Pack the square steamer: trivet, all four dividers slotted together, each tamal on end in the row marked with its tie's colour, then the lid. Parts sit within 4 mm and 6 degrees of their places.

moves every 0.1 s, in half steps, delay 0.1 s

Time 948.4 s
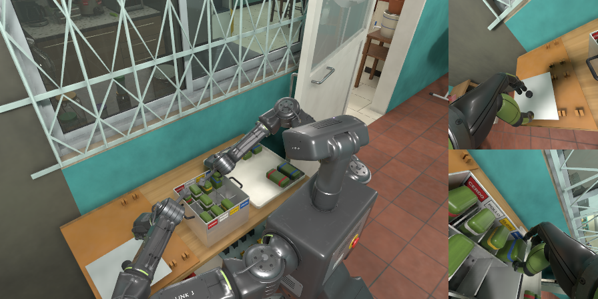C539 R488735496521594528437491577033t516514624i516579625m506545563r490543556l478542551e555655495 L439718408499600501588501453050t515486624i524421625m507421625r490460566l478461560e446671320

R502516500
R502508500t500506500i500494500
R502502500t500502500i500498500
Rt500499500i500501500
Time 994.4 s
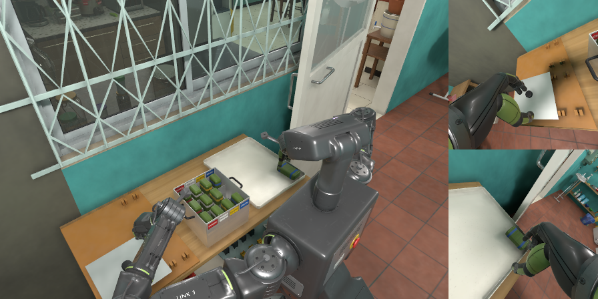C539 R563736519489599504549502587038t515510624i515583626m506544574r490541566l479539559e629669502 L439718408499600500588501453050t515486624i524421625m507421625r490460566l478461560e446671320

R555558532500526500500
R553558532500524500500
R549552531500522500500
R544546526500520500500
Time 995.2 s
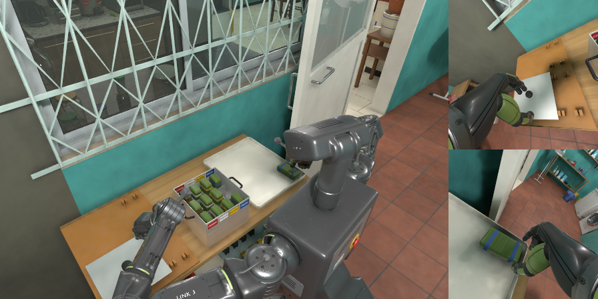C539 R582757531491599507573502568038t515510624i515583626m506544574r490541566l479539559e635675499 L439718408499600500588501453050t515486624i524421625m507421625r490460566l478461560e446671320

hold
hold
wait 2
R497498496
R495498497
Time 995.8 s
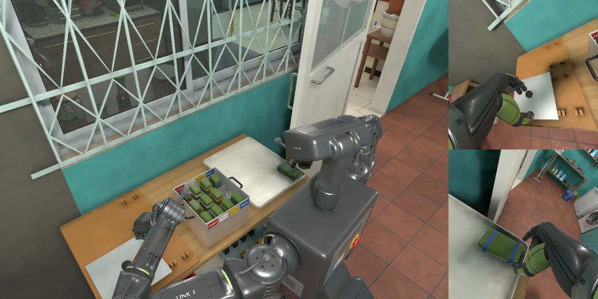C539 R582758531491599507574502567038t515510624i515583626m506544574r490541566l479539559e634675499 L439718408499600500588501453050t515486624i524421625m507421625r490460566l478461560e446671320

hold
hold
hold
R502504500500498500500
R502510500
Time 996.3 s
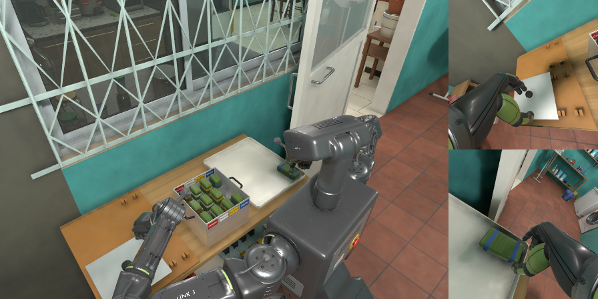C539 R582758531491599507574502567038t515510624i515583626m506544574r490541566l479539559e634675500 L439718408499600500588501453050t515486624i524421625m507421625r490460566l478461560e446671320

R502518500500498498500
R500526500
R500528500500498500500
R502524500
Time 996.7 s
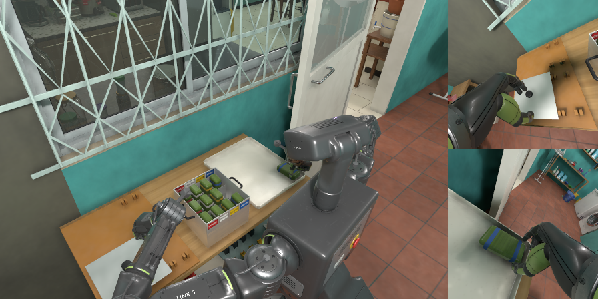C539 R582762531492599506573502568038t515510624i515583626m506544574r490541566l479539559e632676500 L439718408499600500588501453050t515486624i524421625m507421625r490460566l478461560e446671320

R502516500
R502510500
R500504500
hold
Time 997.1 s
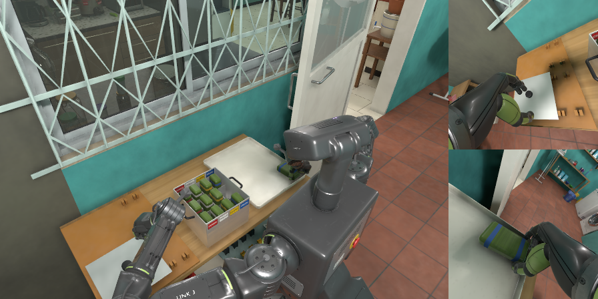C539 R582767532491599506573502569038t515510624i515583626m506544574r490541566l479539559e631677501 L439718408499600500588501453050t515486624i524421625m507421625r490460566l478461560e446671320

hold
Rt500505500i500495500
hold
hold
Rt500502500
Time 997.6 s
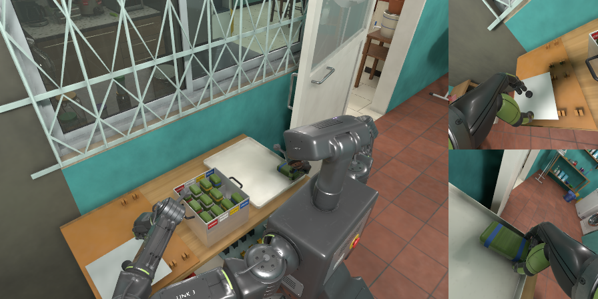C539 R582767532491599506573502569035t515513624i515580626m506544574r490541566l479539559e631677501 L439718408499600500588501453050t515486624i524421625m507421625r490460566l478461560e446671320

Rt500507499i501493499m500500498r500500498l500500498
Rt500508499i501492499m500500497r500500497l501500497
Rt500509499i501491499m500500497
Rt500509499m500500497r499500497l501501497
Ri501491499m500500497r499500497
Rm500500497l500500498
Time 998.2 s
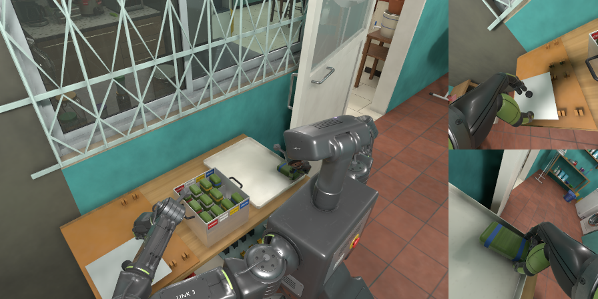C539 R582767532491599506573502569033t515514624i515579625m506544570r490541562l479540556e631678501 L439718408499600500588501453050t515486624i524421625m507421625r490460566l478461560e446671320

Rm500500497r500500497l500500498
hold
R502490498t501509499i500491499m500500497r500501497l500501498
R502480498
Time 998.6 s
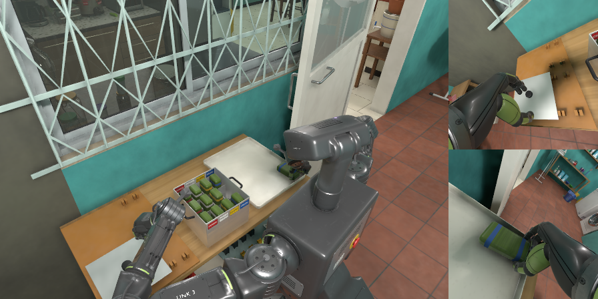C539 R582767532491599506573502569033t515514624i515579625m506544567r490540559l479540553e631678501 L439718408499600500588501453050t515486624i524421625m507421625r490460566l478461560e446671320

R500464498m500500497r500501498l500501498
R500448498
R502428498
R500414498m500501499r500501499l500501499
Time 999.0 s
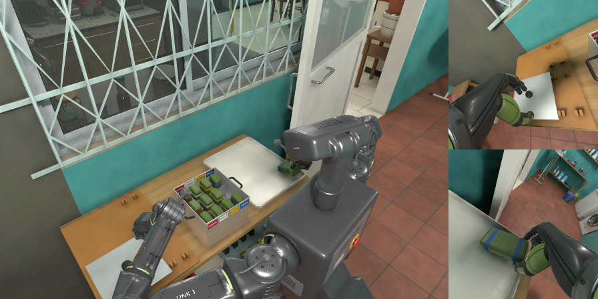C539 R582758532491599506572502569032t515514624i515579625m506544564r490541557l478541551e634676500 L439718408499600500588501453050t515486624i524421625m507421625r490460566l478461560e446671320

R493410495500496500500
R486414488500492500500
R471422480500484500500
R456430474500476500500
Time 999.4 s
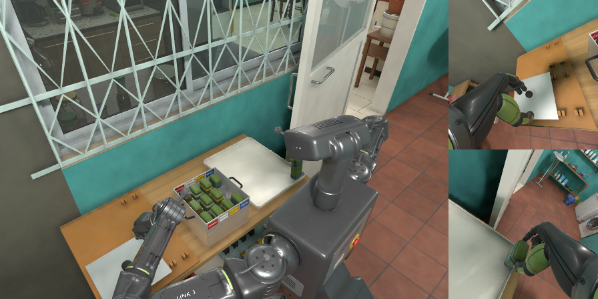C539 R580740530491599506569502572033t515514624i515579625m506545563r490542556l478542551e639674496 L439718408499600500588501453050t515486624i524421625m507421625r490460566l478461560e446671320

R445440468500470500500
R438446465500466500500
R434448464500464500500
R434448464500462500500
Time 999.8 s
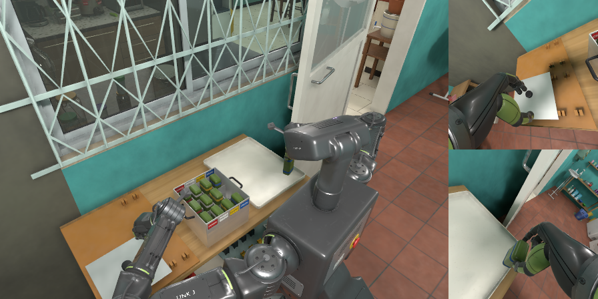C539 R567727523490599504551502586033t516514624i515579625m506545563r490542556l478542551e636671498 L439718408499600500588501453050t515486624i524421625m507421625r490460566l478461560e446671320

R436448463500462500500e466474515
R436448463500464500500
R436448465500464500500
R436448463500464500500
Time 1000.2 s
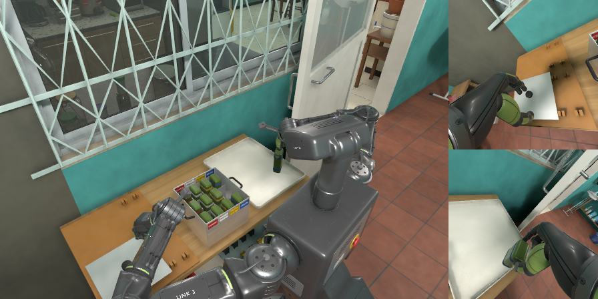C539 R553717515489599501525501597033t516514624i515579625m506545563r490542556l478542551e629667502 L439718408499600500588501453050t515486624i524421625m507421625r490460566l478461560e446670320

R436452463500464500500
R436462463500462500500
R433474462500462500500e455472509
R431482462500464500500e451476510
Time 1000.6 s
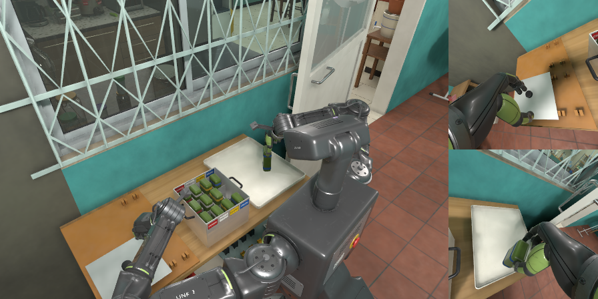C539 R539708507490599499497501600033t515514624i515579625m506545563r490542556l478542551e620662505 L439718408499600500588501453050t515486624i524421625m507421625r490460566l478461560e446670320

R431490462500464500500e451486510
R431498462498464500500e449490508
R431498462500464500500
R431498462500464500500
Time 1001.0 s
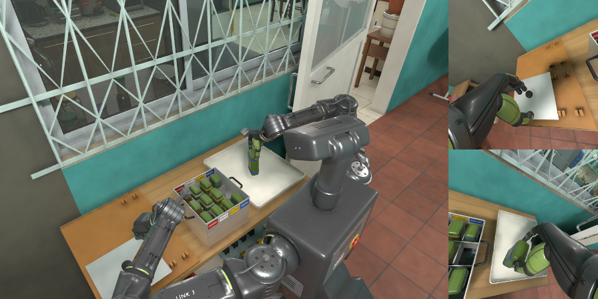C539 R524707499491600495470502595033t516514624i515579625m506545563r490542556l478542551e608658507 L439718408499600500588501453050t515486624i524421625m507421625r490460566l478461560e446671320

R433498460500464500500
R433498460500464502500
R438498463500468502500e451494499
R445498468500474500500e453492497
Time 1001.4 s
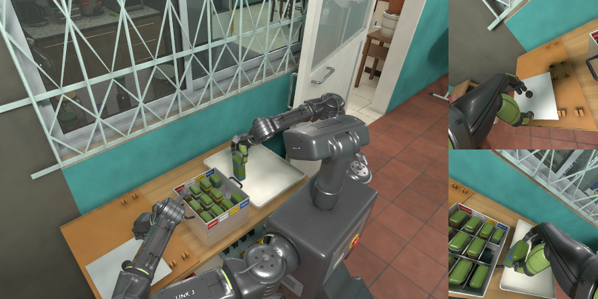C539 R509707490493600493445501584033t516514624i515579625m506545563r490542556l478542551e596657508 L439718408499600500588501453050t515486624i524421625m507421625r490460566l478461560e446670320

R456496474500484500500e461494498
R466498479500490502500e467498497
R480498487
R491496493t499508499r500501500
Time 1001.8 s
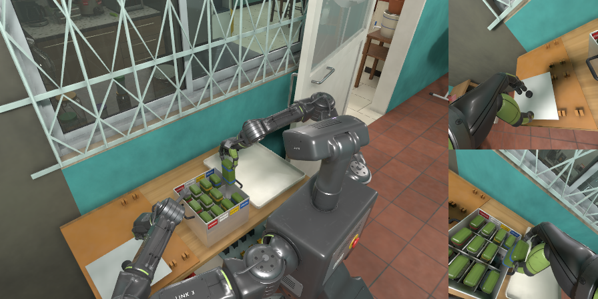C539 R499707485493600493436501577033t516514624i515579625m506545563r490542556l478542551e587655507 L439718408499600500588501453050t515486624i524421625m507421625r490460566l478461560e446671320

R497496496
hold
hold
hold
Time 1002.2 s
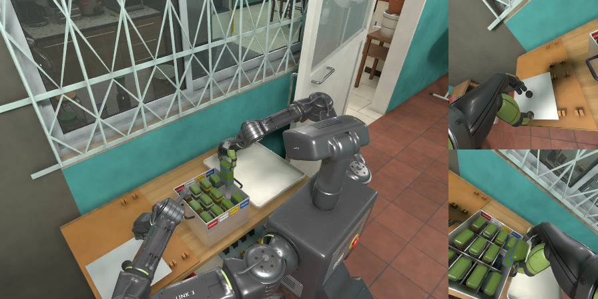C539 R498707484493599493436501577033t514514624i515579625m506545563r490543556l478542551e585655507 L439718408499600501588501453050t515486624i524421625m507421625r490460566l478461560e446671320

hold
hold
R504498501
hold
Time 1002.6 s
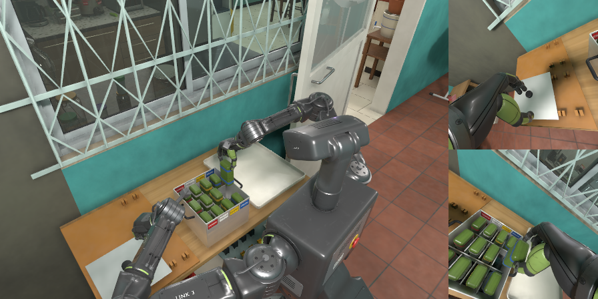C539 R498707484493599493436501577033t514514624i515579625m506545563r490543556l478542551e585655507 L439718408499600501588501453050t515486624i524421625m507421625r490460566l478461560e446671320

R504496501
R504496499t501509500
hold
R502498500
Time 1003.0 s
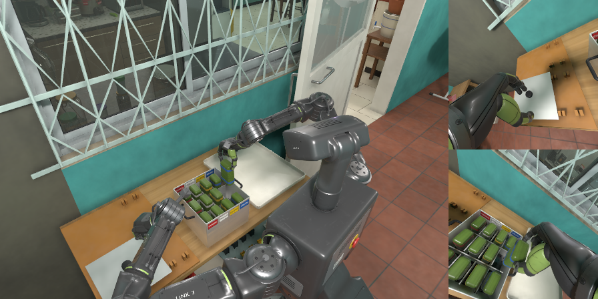C539 R499707484493599493436501577033t514514624i515579625m506545563r490543556l478542551e586655507 L439718408499600500588501453050t515486624i524421625m507421625r490460566l478461560e446671320

R502504500498500500500
R502514498496500503500
R500528498497502505500
R500542498497502507500
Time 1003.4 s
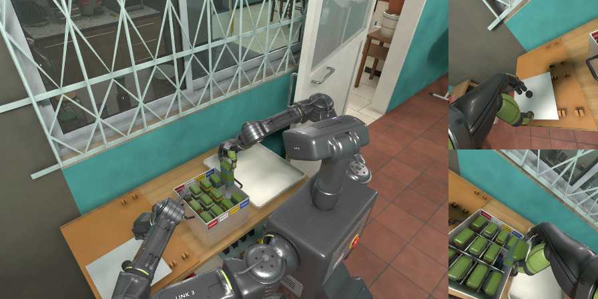C539 R499710484492599491436502577033t515514625i515579625m506545563r490543556l478542551e586657507 L439718408499600501588501453050t515486624i524421625m507421625r490460566l478461560e446671320

R502554498
R502564498498500502500e497532505
R502570498e492530503
R502570498500500502500
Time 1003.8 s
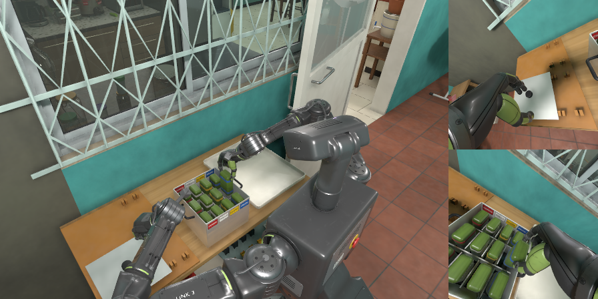C539 R498723484489599489437502577033t515514625i515579625m506545563r490543556l478542551e586663508 L439718408499600500588501453050t515486624i524421625m507421625r490460566l478461560e446671320

R502564500
R502556500
R502540500
R502526498
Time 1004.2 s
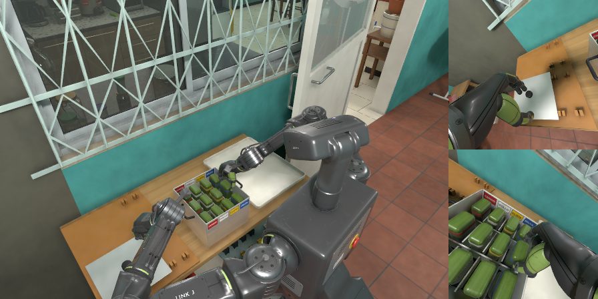C539 R498737484489599489437501578033t515514625i515579625m506545563r490543556l478542551e584671509 L439718408499600500588501453050t515486624i524421625m507421625r490460566l478461560e446670320

R502514500
R502508500t501507499i501494500
R502504502t500502500i500498500
Rt500499500i500501500
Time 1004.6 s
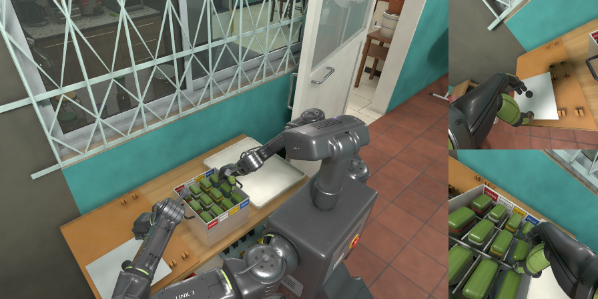C539 R498740483489599490437501578033t515514624i515579625m506545563r490543556l478542551e584674509 L439718408499600501588501453050t515486624i524421625m507421625r490460566l478461560e446670320

Rt500497500i500503500
Rt500497500i500503500
hold
Rt500498500
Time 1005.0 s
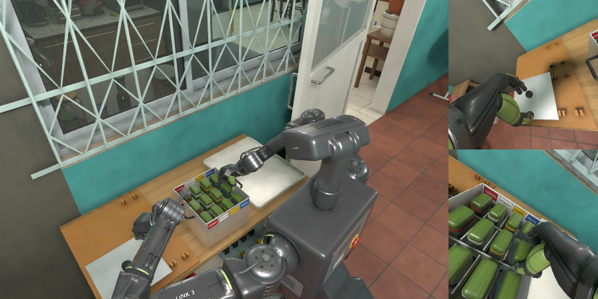C539 R498740484489599490437501578038t515511625i515582625m506545563r490543556l478542551e584674509 L439718408499600500588501453050t515486624i524421625m507421625r490460566l478461560e446671320

Rt500498500
Rt500498500
Rt500498500
hold
R502496498 L500500500
R502490498 L492508499500496500500
R504482499 L482520499500492500500
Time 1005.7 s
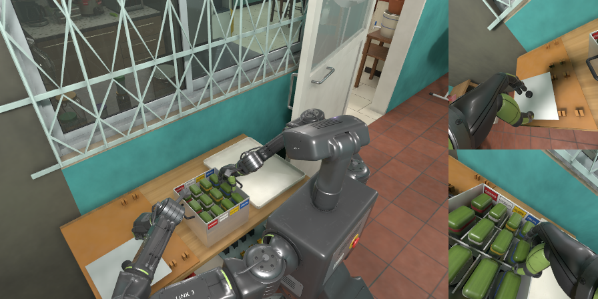C539 R498740483489599489437501578039t515510625i515583625m506545563r490543556l478542551e584674509 L438718408499600501589501454050t515486624i524421625m507421625r490460566l478461560e446671320

R504468501e506476501 L464538500500488500500
R509456505 L448552502498484500500
R521450515500500498500m500499504r500498503l500498503 L436566502498480500500
R536452527501500496500t500501500m500499506r500497504l500499503 L431572498500476500500
